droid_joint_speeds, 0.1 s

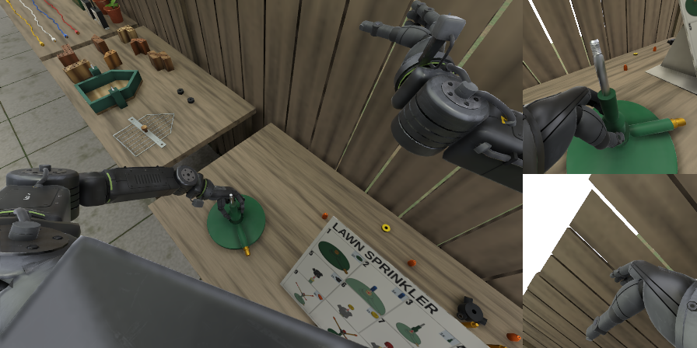R joints 80 39 -77 126 -2 -76 169, 567 -32 600, 68 73 1, 73 -68 5, 81, tips 13 -10 103, 18 89 104, 3 90 105, -11 90 102, -24 88 86. L joints 31 55 -76 81 128 -30 -50, 394 212 65, -31 -40 -86, -79 61 0, 31, tips 13 -16 104, 20 -60 105, 5 -60 105, -8 -34 48, -18 -34 44. Torso joints 912. Base. Camera 120 25 770, 52 18 -83, 33 -94 0

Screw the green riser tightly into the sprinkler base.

[0.00, 0.00, 0.00, 0.02, 0.00, -0.02, 0.00, 0.00, 0.000, 0.000, 0.000, 0.000, 0.000, 0.000, 0.000, 0.000, 0.000, 0.000, 0.000, 0.000, 0.000, 0.000, 0.000, 0.58, -0.84, -0.20, -1.15, -0.50, -1.76, -1.10, 0.80, 0.000, 0.000, 0.000, 0.000, 0.000, 0.000, 0.000, 0.000, 0.000, 0.000, 0.000, 0.000, 0.000, 0.000, 0.000, 0.000, 0.000, 0.000, 0.00]
